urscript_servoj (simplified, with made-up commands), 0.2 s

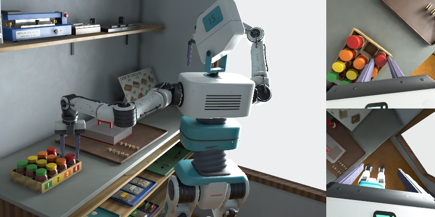R joints 147 8 -122 67 -32 99 -134, 436 -63 1278, 0 0 -100, 0 -100 0, 128. L joints 93 141 -96 102 87 -86 -36, 42 658 927, 0 1 -100, 6 -100 -1, 50. Torso joints 392. Base. Camera -1414 636 1679, 91 -25 -33, -23 -97 8
right: servoj([2.5733, 0.1414, -2.1319, 1.1638, -0.5533, 1.7311, -2.3335])
right: rq_move(0)
left: servoj([1.6196, 2.4597, -1.6692, 1.7737, 1.5140, -1.5084, -0.6233])
left: rq_move(156)
set_torso([0.392])
set_base([0.000, 0.000, 0.0000])

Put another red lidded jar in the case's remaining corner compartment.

left: servoj([1.6205, 2.4599, -1.6703, 1.7729, 1.5145, -1.5081, -0.6242])
left: rq_move(132)
set_base([0.000, 0.000, 0.0005])
